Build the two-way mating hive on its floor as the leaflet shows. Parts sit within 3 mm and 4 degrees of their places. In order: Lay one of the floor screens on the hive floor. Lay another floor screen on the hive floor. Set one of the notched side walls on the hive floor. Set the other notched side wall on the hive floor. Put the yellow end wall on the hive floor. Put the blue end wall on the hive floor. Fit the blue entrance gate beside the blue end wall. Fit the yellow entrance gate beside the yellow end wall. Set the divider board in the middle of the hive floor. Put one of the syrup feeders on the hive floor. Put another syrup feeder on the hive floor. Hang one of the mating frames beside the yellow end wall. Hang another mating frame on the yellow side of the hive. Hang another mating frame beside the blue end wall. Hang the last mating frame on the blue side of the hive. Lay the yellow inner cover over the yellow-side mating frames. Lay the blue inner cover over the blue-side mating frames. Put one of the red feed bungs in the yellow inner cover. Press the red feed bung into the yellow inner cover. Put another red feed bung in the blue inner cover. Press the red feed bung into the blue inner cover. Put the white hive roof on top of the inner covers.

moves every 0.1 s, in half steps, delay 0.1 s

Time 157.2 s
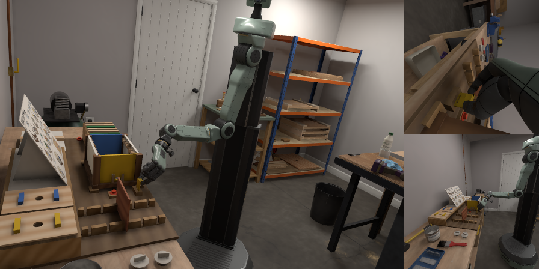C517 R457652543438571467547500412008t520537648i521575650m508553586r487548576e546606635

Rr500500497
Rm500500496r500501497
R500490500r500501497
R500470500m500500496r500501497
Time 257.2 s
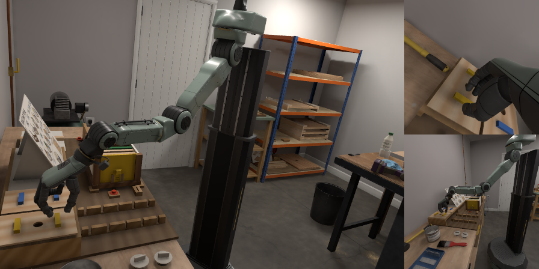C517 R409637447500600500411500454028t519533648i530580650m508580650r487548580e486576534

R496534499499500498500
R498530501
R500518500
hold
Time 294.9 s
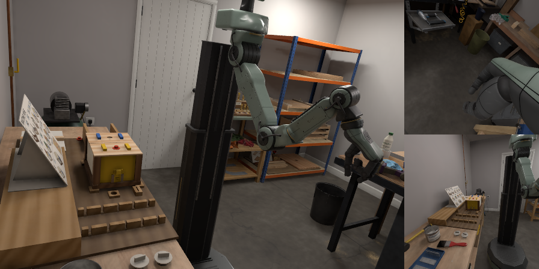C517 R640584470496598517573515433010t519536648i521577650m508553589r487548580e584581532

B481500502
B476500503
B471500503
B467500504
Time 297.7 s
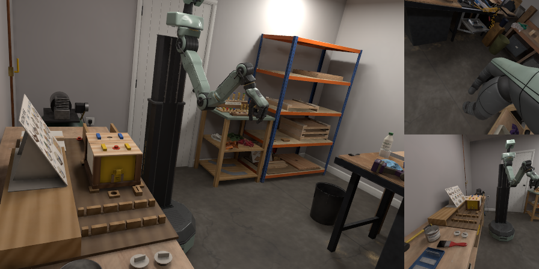C517 R582584624494599516580514442010t519536648i521577650m508553589r487548580e521581676

B458500504
B463500505
B467500504
B471500504
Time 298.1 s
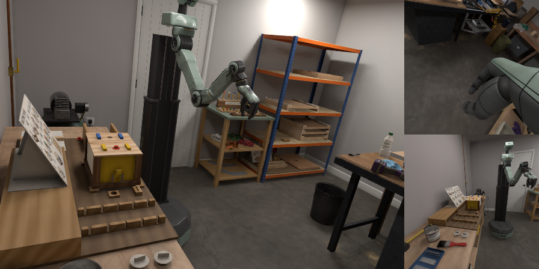C517 R574584640494599516581514443010t519536648i521577650m508553589r487548580e512581693

B475500503
B480500502
B485500502
B490500501
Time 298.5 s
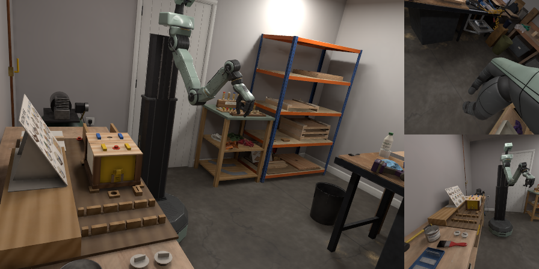C517 R570584650494599516581514444010t519536648i521577650m508553589r487548580e506581703

hold
B499500498
B500500495
B500500490
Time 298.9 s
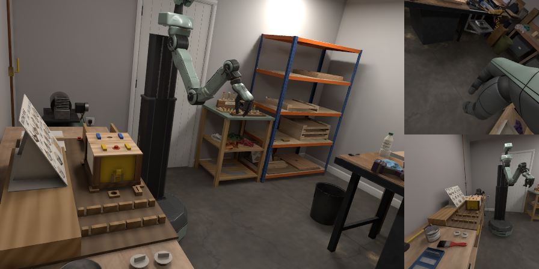C517 R569584651494598516581514444010t519536648i521577650m508553589r487548580e505581705

R498498501 B500500485
B500500480
R498500499 B500500475
B500500471
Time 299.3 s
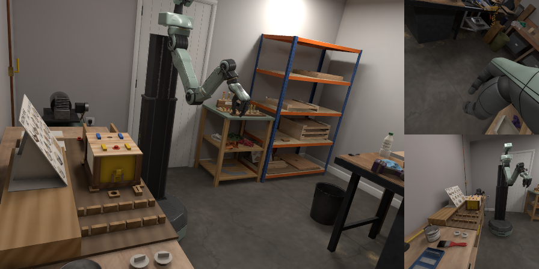C517 R562584646494598516578514440010t519536648i521577650m508553589r487548580e502581703

R499500498 B500500467
B500500463
B500500459
R498500501 B500500455
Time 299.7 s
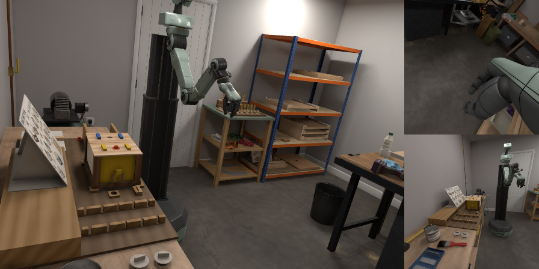C517 R548584634496598517572515432010t519536648i521577650m508553589r487548580e494580698

B500500452
B500500448
B500500445
R498500501 B500500442
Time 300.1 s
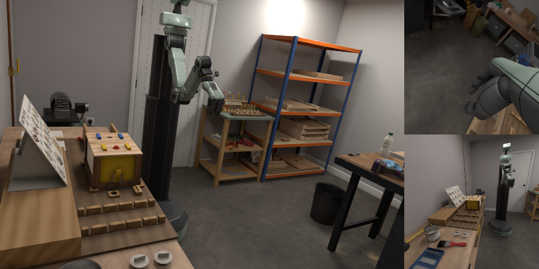C517 R525584621499598517560515422010t519536648i521577650m508553589r487548580e482581693

B500500440
B500500437
B500500435
B500500434
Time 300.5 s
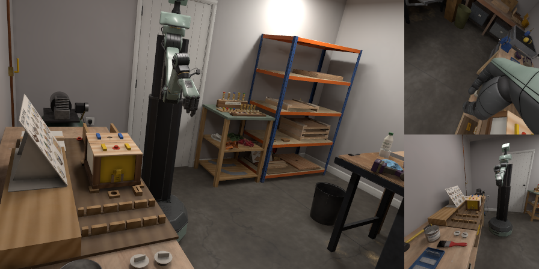C517 R494584610502598517544515412010t519536648i521577650m508553589r487548580e466581689

R500498500 B500500433
B500500431
B500500430
B500500430
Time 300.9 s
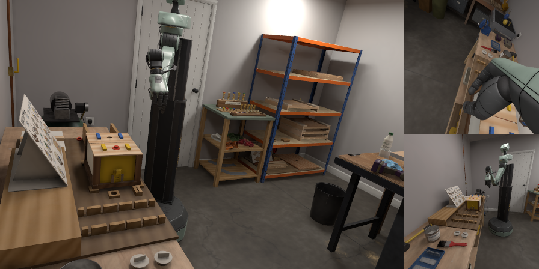C517 R458584605506598516525515404010t519536648i521577650m508553589r487548580e448580687

B500500431
B500500431
B500500431
B500500432
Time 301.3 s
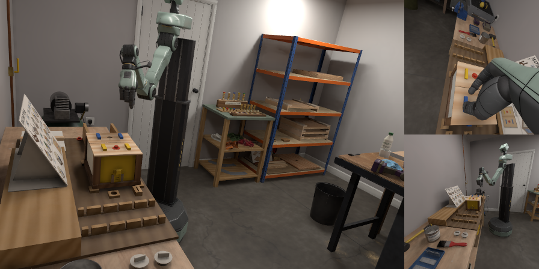C517 R421584607509598515504515401010t519536648i521577650m508553589r487548580e428580690

B500500433
B500500435
B500500437
B500500439
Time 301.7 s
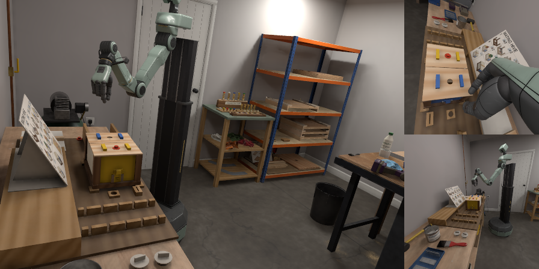C517 R387584617512598513483515402010t519536648i521577650m508553589r487548580e411580697

B500500442
B500500445
B500500448
B500500451
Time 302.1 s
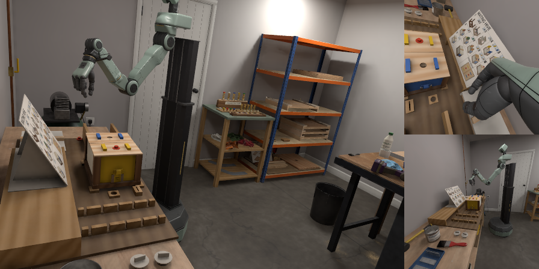C517 R360584631514598510467515407010t519536648i521577650m508553589r487548580e397580706

B500500454
B500500458
R502500499 B500500462
B500500466
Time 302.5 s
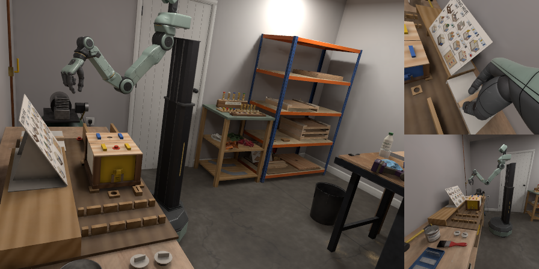C517 R341584645515598508454514412010t519536648i521577650m508553589r487548580e388580714

B500500470
B500500475
B500500480
B500500485
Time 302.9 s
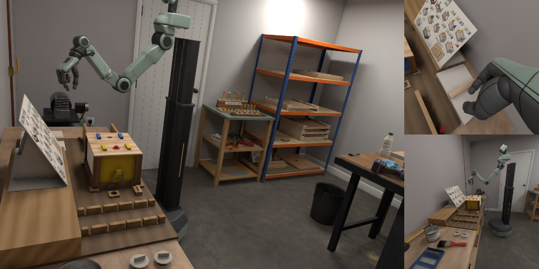C517 R330584655516598507447514417010t519536648i521577650m508553589r487548580e382581720

R501500498 B500500489
B500500494
hold
hold
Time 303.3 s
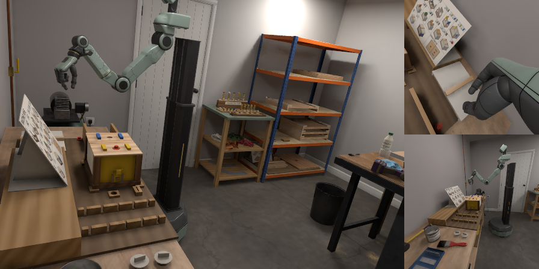C517 R326584659516598506444514418010t519536648i521577650m508553589r487548580e380581723

hold
R500506500e500506500
R500520500e500520500
R500536500e500534500
R500546500e502544501
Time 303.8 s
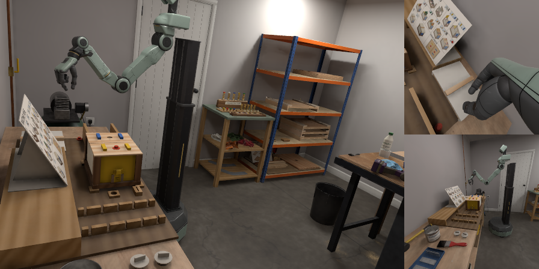C517 R327586659516598506444514418010t519536648i521577650m508553589r487548580e381582723

R500552500e503546503
R500544500e502542501
R500540500e501540502
R500536500e500538500
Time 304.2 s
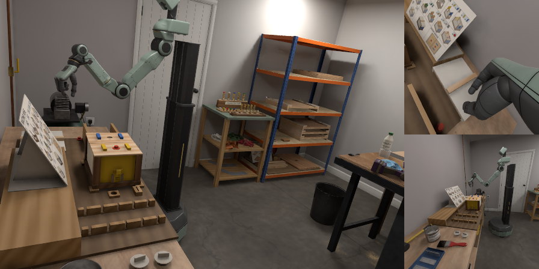C517 R327597658516598507444515418010t519536648i521577650m508553589r487548580e381592723

R500538500e500538500
R498536501e498538501
R499536502e498538501
R501528502e495534497
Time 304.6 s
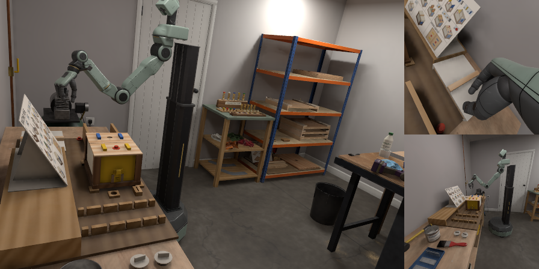C517 R327605658516598506444514418010t519536648i521577650m508553589r487548580e381601723

R500514500e495522497
hold
hold
hold
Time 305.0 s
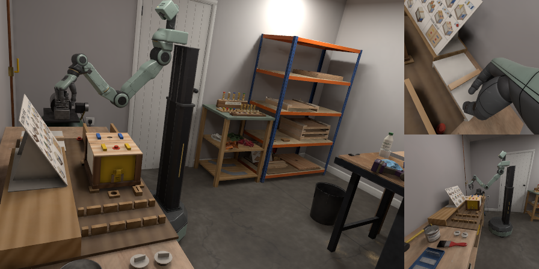C517 R326609659516599506444514418010t519536648i521577650m508553589r487548580e380606723

hold
R499496502498494499500t500499500i500501500
R495490504496488499500
R483486513495484497500t500499500
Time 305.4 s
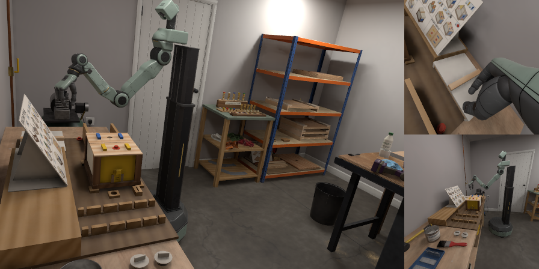C517 R326609659516598506446514417010t519536648i521577650m508553589r487548580e380605723

R477490523495480495500
R478508533495478495500
R485530537495476495500
R500552537492472494500
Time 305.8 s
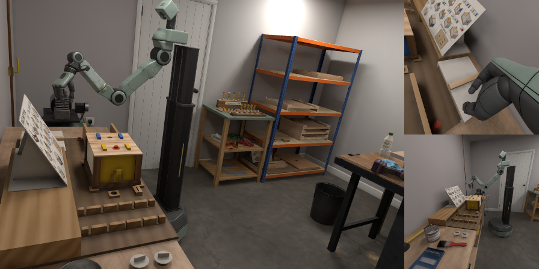C517 R322607663518598505459512410011t519535648i521578650m508553589r487548580e375603726

R514566536492470494500
R523578531492468492500
R527580524492466492500
R529582517494466491500
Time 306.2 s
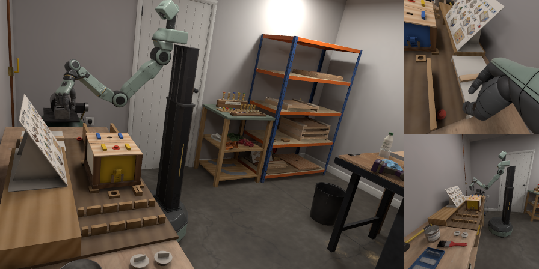C517 R325621671522597504481508402011t519535648i521578650m508553589r487548580e377609735

R532584512495466491500
R531584508495468489500
R530580504495468489500
R523568502497468490500
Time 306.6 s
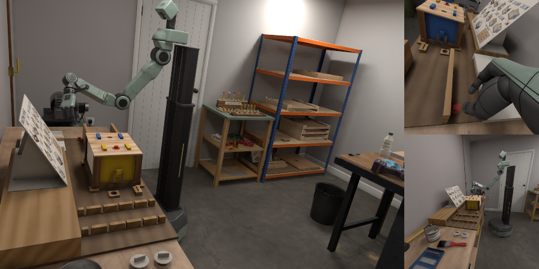C517 R332640674528596506508504400011t519535648i521578650m508553589r487548580e381613738

R514558498498472492500
R506544498498482494500
R502530499499490496500
R500514500
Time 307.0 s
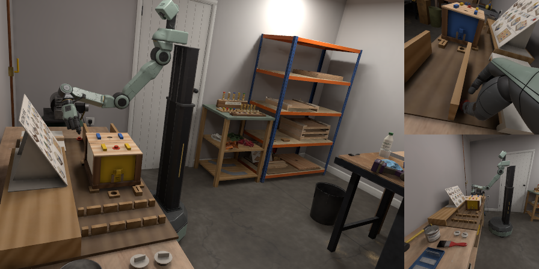C517 R335653674533594510528501404011t519535648i521578650m508553589r487548580e379611736

hold
R502498499
hold
R500502500
